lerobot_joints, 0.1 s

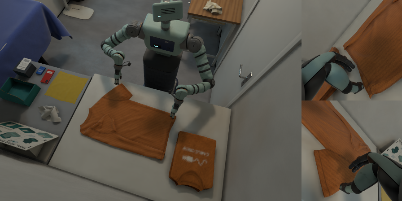R joints 21 53 -12 140 75 -117 88, 407 -253 104, 1 0 -100, 100 0 1, 40, tips 13 13 105, 17 66 105, 3 66 106. L joints 43 45 -23 111 68 -107 77, 540 225 105, 1 0 -100, -100 0 -1, 40, tips 13 -13 104, 17 -65 105, 4 -66 105. Torso joints 219. Base. Camera 1027 202 1315, -40 -12 -91, -31 95 1
{"right_j1.pos": 20.9, "right_j2.pos": 53.3, "right_j3.pos": -11.6, "right_j4.pos": 139.9, "right_j5.pos": 74.7, "right_j6.pos": -116.6, "right_j7.pos": 87.5, "right_grip.pos": 50, "right_thumb_x.pos": 12.6, "right_thumb_y.pos": 13.0, "right_thumb_z.pos": 104.5, "right_index_x.pos": 17.4, "right_index_y.pos": 65.9, "right_index_z.pos": 105.2, "right_middle_x.pos": 3.4, "right_middle_y.pos": 66.1, "right_middle_z.pos": 105.5, "left_j1.pos": 42.7, "left_j2.pos": 45.4, "left_j3.pos": -23.3, "left_j4.pos": 111.5, "left_j5.pos": 68.0, "left_j6.pos": -107.4, "left_j7.pos": 77.1, "left_grip.pos": 49, "left_thumb_x.pos": 12.8, "left_thumb_y.pos": -13.3, "left_thumb_z.pos": 104.1, "left_index_x.pos": 17.5, "left_index_y.pos": -65.3, "left_index_z.pos": 105.1, "left_middle_x.pos": 3.5, "left_middle_y.pos": -65.6, "left_middle_z.pos": 105.2, "t1.pos": 218.7, "forward.pos": 0.0, "left.pos": 0.0, "turn_left.pos": 0.0}

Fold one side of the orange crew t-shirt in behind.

{"right_j1.pos": 21.6, "right_j2.pos": 52.7, "right_j3.pos": -12.0, "right_j4.pos": 138.0, "right_j5.pos": 74.3, "right_j6.pos": -116.0, "right_j7.pos": 86.3, "right_grip.pos": 50, "right_thumb_x.pos": 12.4, "right_thumb_y.pos": 12.6, "right_thumb_z.pos": 104.5, "right_index_x.pos": 17.5, "right_index_y.pos": 66.4, "right_index_z.pos": 105.2, "right_middle_x.pos": 3.3, "right_middle_y.pos": 66.9, "right_middle_z.pos": 105.5, "left_j1.pos": 43.5, "left_j2.pos": 44.6, "left_j3.pos": -23.7, "left_j4.pos": 109.3, "left_j5.pos": 67.4, "left_j6.pos": -106.5, "left_j7.pos": 75.9, "left_grip.pos": 49, "left_thumb_x.pos": 12.7, "left_thumb_y.pos": -12.8, "left_thumb_z.pos": 104.2, "left_index_x.pos": 17.4, "left_index_y.pos": -65.4, "left_index_z.pos": 105.0, "left_middle_x.pos": 3.6, "left_middle_y.pos": -65.3, "left_middle_z.pos": 105.2, "t1.pos": 218.5, "forward.pos": -16.8, "left.pos": 2.6, "turn_left.pos": -0.1}
